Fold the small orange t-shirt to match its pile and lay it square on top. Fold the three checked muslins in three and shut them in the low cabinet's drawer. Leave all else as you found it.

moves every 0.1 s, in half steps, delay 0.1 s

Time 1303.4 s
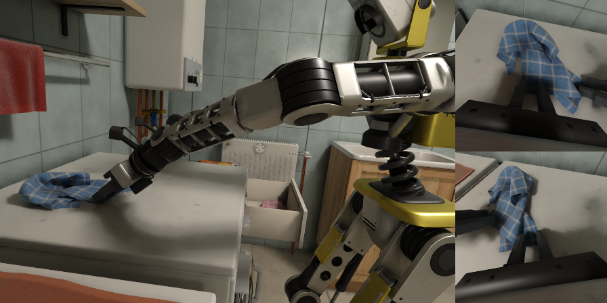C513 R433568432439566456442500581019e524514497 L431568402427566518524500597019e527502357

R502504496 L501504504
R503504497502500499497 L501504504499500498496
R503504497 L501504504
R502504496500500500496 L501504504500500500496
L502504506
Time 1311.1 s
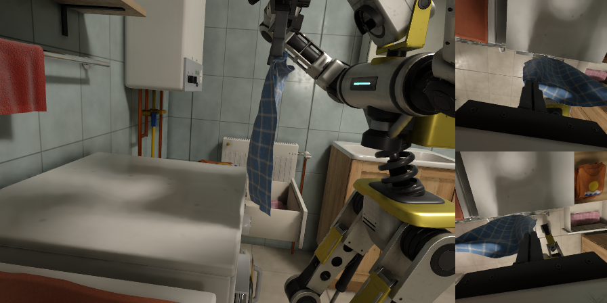C513 R525486432485599501503500600002e536449501 L520486386497600500519500598002e560448327

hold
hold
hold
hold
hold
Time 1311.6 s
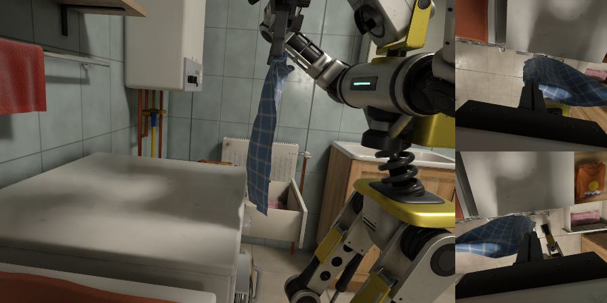C513 R525486432485599501503500600002e536449501 L520486386497600500519500598002e560448327

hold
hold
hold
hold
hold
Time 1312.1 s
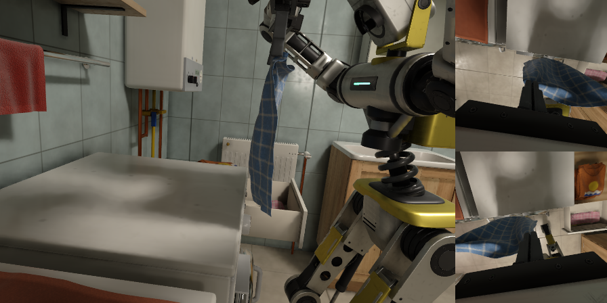C513 R525486432485599501503500600002e536449501 L520486386497600500519500598002e560448327

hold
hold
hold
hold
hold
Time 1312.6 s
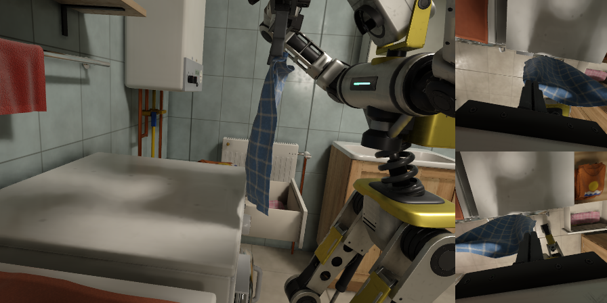C513 R525486432485599501503500600002e536449501 L520486386497600500519500598002e560448327

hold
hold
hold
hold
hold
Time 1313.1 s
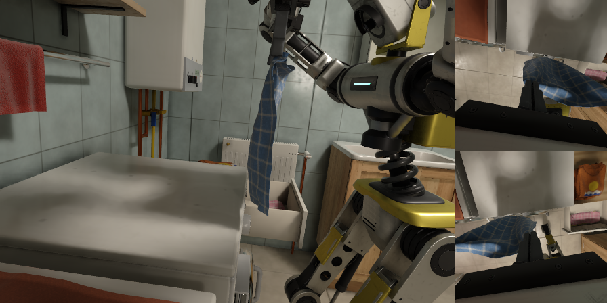C513 R525486432485599501503500600002e536449501 L520486386497600500519500598002e560448327

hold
R500530500 L502530499
R501562502 L502562499e500518484
R501574502 L500576497e498522483
R501572502 L500572497e496524483
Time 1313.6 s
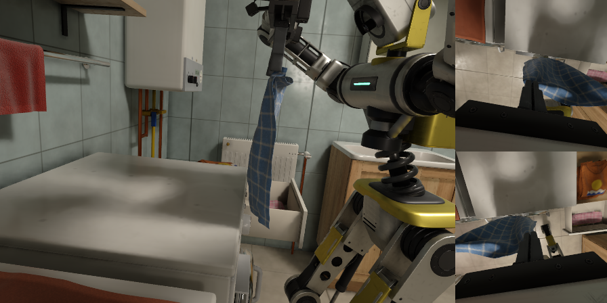C513 R525497432485599501503500600002e534454503 L520497386497600500519500598002e560452325

R501572502497502500500 L502572496e494524484
R497570503498502501500 L497570497501500502500
R476556505500500506500 L474556501501500504500
R453540507501500510500 L454540505502500506500
R441534509501500513500 L443534507501500507500
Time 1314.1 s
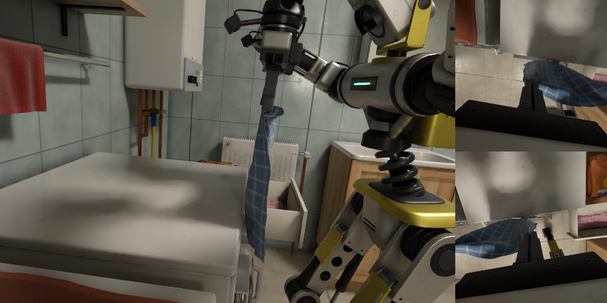C513 R520513433481598500503500600002e530461505 L515513386495600501519500598002e556458324

R440534507501500513500 L441534506502500509500
R441534506501500513500 L443534507502500509500
R441534506499500514500 L444534506502500509500
R443532507499500514500 L443534507502500509500
R443534507502500514500 L443534507502500509500
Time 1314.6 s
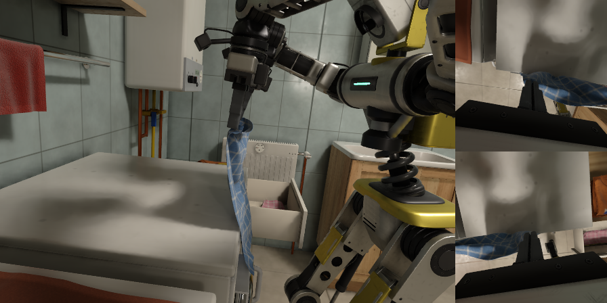C513 R504522435469595500503501600002e528466507 L499522387488599503519500598002e548462328

R443536507502500514500e494514500 L444536506501500510500e479512518
R444540506499500514500e494516500 L446540505502500511500e480512517
R446540508499500514500 L447540506502500511500
R444540506501500513500 L447540506502500511500
R446540505501500513500 L446542505502500511500
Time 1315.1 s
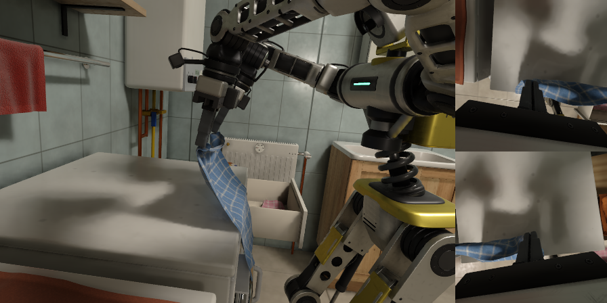C513 R487534437457590501503500600002e526472506 L483534389478597504519500598002e542467333

R446540505499500514500 L446540505502500511500
R444540506500500516500 L446540508502500511500
R446542508502500514500 L446540508502500511500
R447540506501500513500 L446540505504500510500
R446538505501500513500 L446538505504500510500
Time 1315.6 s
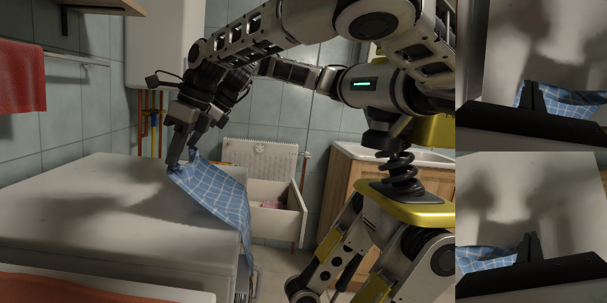C513 R472545438446584502503500600002e523479504 L468545391469595507519500598002e536475338

R443532507499500511500e494520490 L444532506502500511500
R440524507499500508500e494516487 L440526507502500514500
R438520508500500506500e494518487 L440522507502500514500
R439520506500500506500 L440520507502500514500
R438522508500500506500 L437520507502500514500
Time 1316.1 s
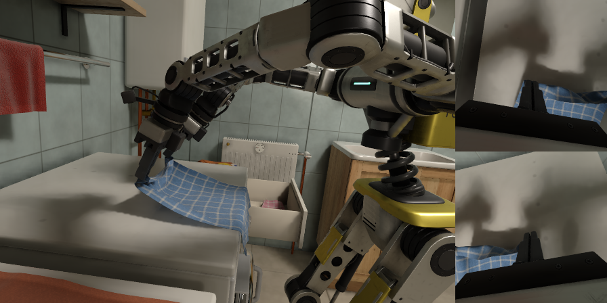C513 R457551440441581502503500600002e521485500 L454552392458591508519500598002e531482345

R440522507500500506500 L438520508503500513500
R439520506500500506500 L440520507503498513500
R439520506500500506500 L440520507505498515500
R440520507500500506500 L440520507503500516500
R444518506500500506500 L444518506502500514500
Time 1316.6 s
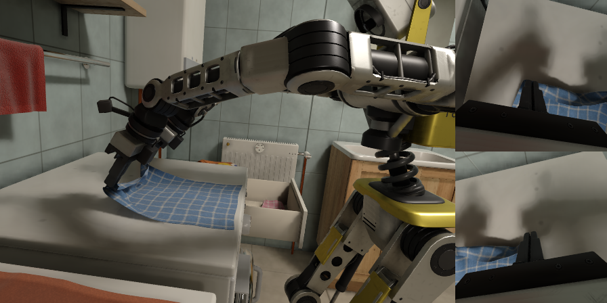C513 R439558442437578502504501600002e520493493 L436558394447584510519500598002e527492355

R466510503 L464510505
R487502501
hold
R502500499501500502500
L499500498
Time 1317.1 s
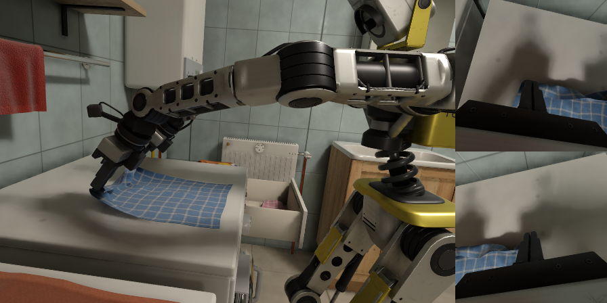C513 R436559442436577502503500600002e520495491 L433559395445583511519500598002e526495359

hold
hold
hold
R498498501
hold
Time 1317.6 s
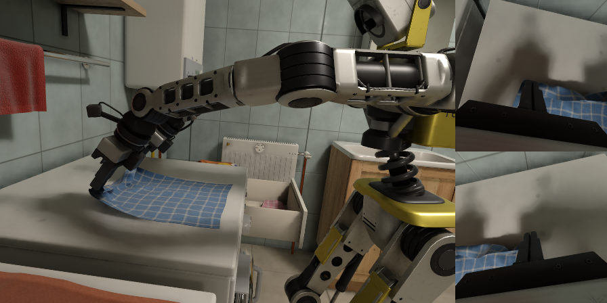C513 R436559442436577502503500600002e520495491 L432559395445583511519500598002e526495360

hold
hold
R511488501498498491500 L510488499499500496500
R523478499498498483500 L518476500499502490500
R527472498500500482500 L523470499497502487500
R529474496500500479500 L524474497497500484500
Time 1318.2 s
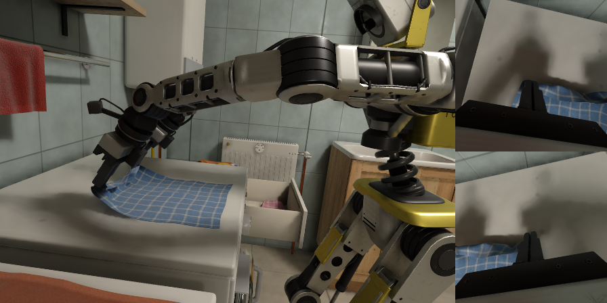C513 R439556442442581501503501600002e520492492 L435555395449585510519500598002e526492358

R533478498500500476500 L531478497497500481500
R541484496499500474500 L540484494496500477500
R546486495499500474500 L544486493495500476500
R546488495500500473500 L546490495495500473500
R550502494499500472500 L549500495495500473500
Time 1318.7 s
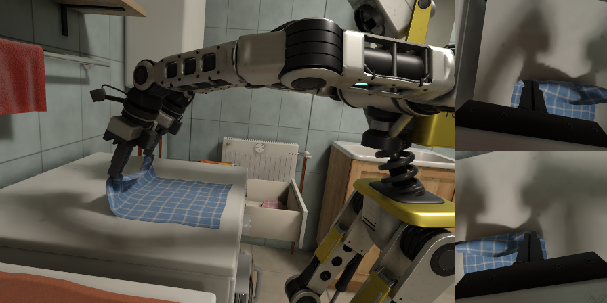C513 R450550441461592501503500600002e520488493 L445550393466594507519500598002e527487357

R554514492499500472500 L551512495495500473500
R554520495499500472500 L554520492495500473500
R550518494499500474500 L551520495495500476500
R533512495500500484500 L531512497497500484500
hold
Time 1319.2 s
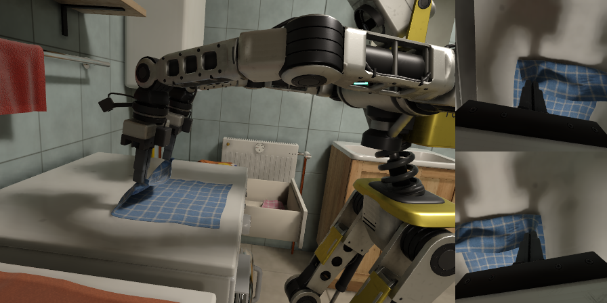C513 R463554440485599500503500600002e520490493 L458554392489599502519500598002e527488357

R501500502500500497500
L500500500
hold
hold
R506510498501502513500e503490516 L506510498501500513500
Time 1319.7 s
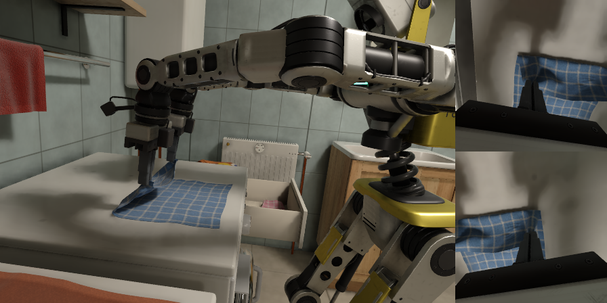C513 R464554440485599500503500600002e520490492 L459554392489599502519500598002e527488357

R513520497501502526500 L512520495503500524500e518480442
R519522494501500528500 L518522493505498527500
R519522494501500528500 L519520494506498529500
R517524496502500527500 L519524494506500529500
R516522494502500527500 L517522496505500527500
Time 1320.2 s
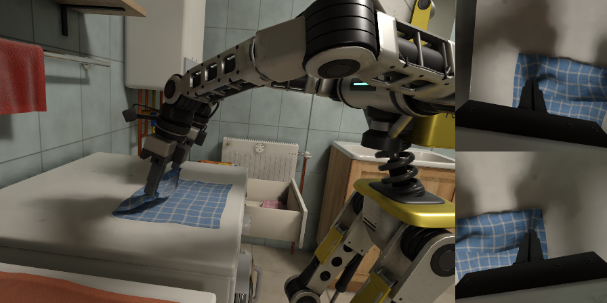C513 R468560439462593502503500600002e521488499 L463560390466594506519500598002e532484342

R513520497501502528500 L513520497505500527500
R510520499501502528500 L508520501506500529500
R507520499501502528500 L508520501506498532500
R509520498501502528500 L507520499506498532500
R509520498501502528500 L507520499506498532500
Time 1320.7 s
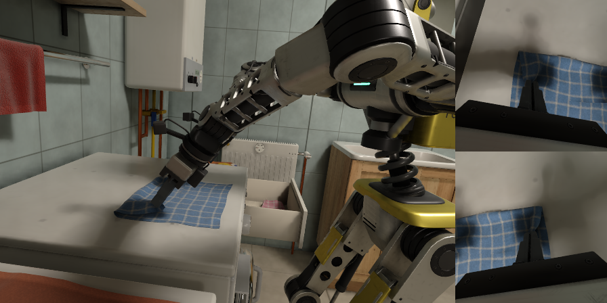C513 R471565438439579503505500600002e521491500 L466565390441580510518500598002e536487334

R507518499502500527500 L506516500506498529500
R504510499502500517500 L503508500504498517500
L500502500501500507500
hold
R500500500500500500500
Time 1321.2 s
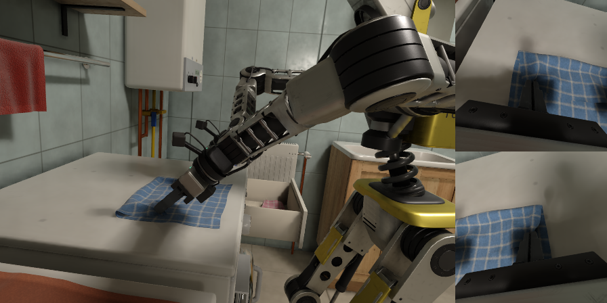C513 R472568438429571504505500600002e521494498 L467567390431571512517500599002e538493330

hold
R500500500500500500506 L499500498500500500506
R500500503 L499500496
R500500506500500500505 L499500496500500500504
R500500506 L499500496
R500500506500500500505 L499500493500500500506
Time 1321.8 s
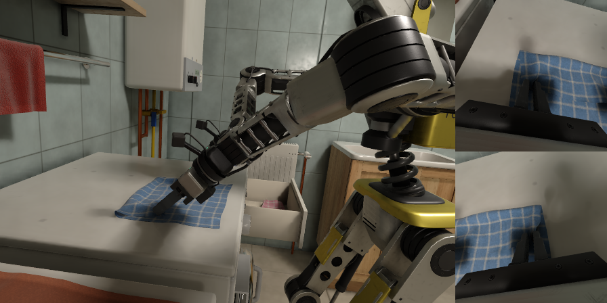C513 R472568438429571504505500600011e521494499 L467567390431571512517500599011e539493329

R501500507 L499500493
R501500507500500500505 L500500494500500500505
R501500507 L499500496
R501500504500500500506 L498500494500500500505
R501500504 L499500493
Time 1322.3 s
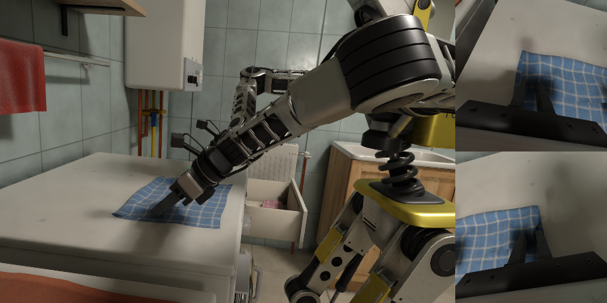C513 R473568440429571504505500600027e521494501 L466567388430571512517500599027e539493328

R501500507500500500505e500490503 L499500493500500500506
R501500507e501490504 L500500494
R501500504 L500500494
hold
hold
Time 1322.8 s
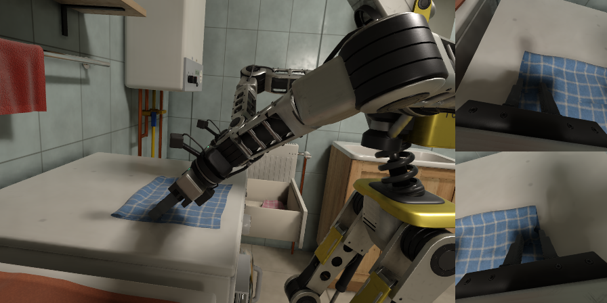C513 R473568441429571504505500600032e521493501 L466567386430571512517500599033e540493328

hold
R501488502500500497500e498500501 L503488497499500498500e500482500
R505474503499500496500e504482510 L506474495499500496500e502482499
R508468503499500496500 L507468496499500496500e505470496
R514468501500500494497 L513468497500500494497
R539466496501502486500 L539466496498498486500
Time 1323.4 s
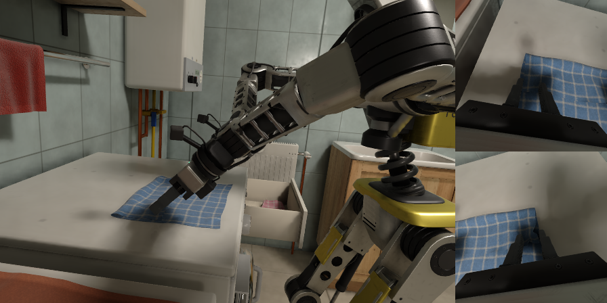C513 R475562442432573504505500600032e522489504 L468561386433573512517500599029e541487326

R566462490499502477495 L567464492496496477500
R580462489498504473500e505464506 L580462491496496474500e525448483
R576464490497504476500 L578464493495496476500
R549478492500502484500 L549478495497498484500
L517494498499500493497
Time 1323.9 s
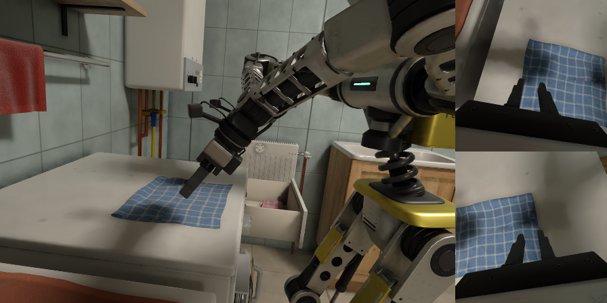C513 R492552440447585504508500600027e523481505 L486552384448585507514500599030e547476322

hold
hold
R501500502
hold
hold
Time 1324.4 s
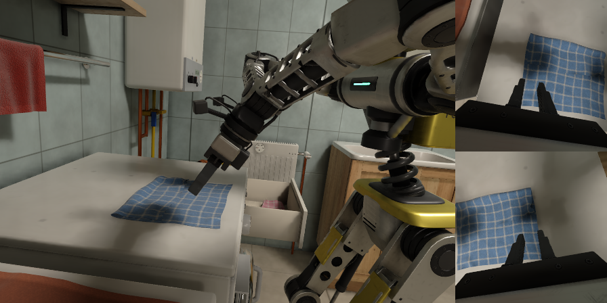C513 R492552440448585504508500600027e523481505 L486552384448585507514500599027e547476322

hold
R521518497501502513500 L520518496501498513500
R541536496501502526500 L540538494504496526500
R552544492503500531500 L550544494505496530500e522576465
R547540493502502530500 L544540496504496529500
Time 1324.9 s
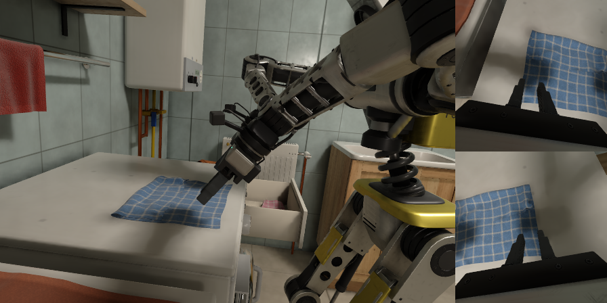C513 R499559439436576506509500600027e521486500 L493559383436577507512500599027e550485317

R530536495501502520500 L526534499503498521500
R510530499501500510500e494520481 L508528503502500511500e505542496
R498524501501500504500 L498524504502500506500e521570487
R497520500501500504500 L497518500e538588480
R500518500 L498510494e535570488
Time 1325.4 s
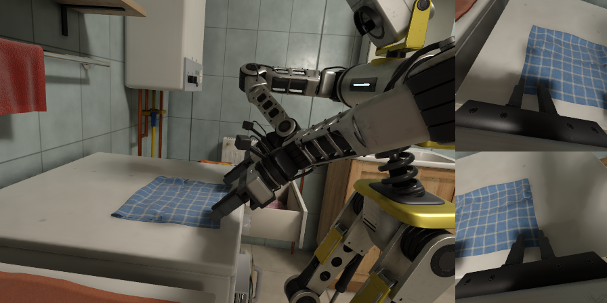C513 R503566438427569507510500600027e520493493 L496566383428569508511499599027e555503313

R501512502 L497504497498500501500e519536494
R498504501 Le506512498
hold
hold
L501502502500504494500
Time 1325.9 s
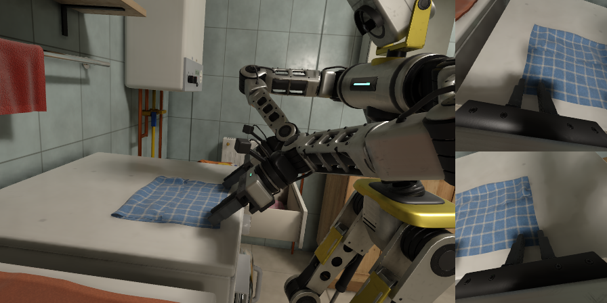C513 R503568439427568507509500600027e520494493 L496567382428569508511500599027e558508313

L501506502499506490500
R501500502 L500506500498506489500
L500506500498506489500
hold
L500500500500502497500
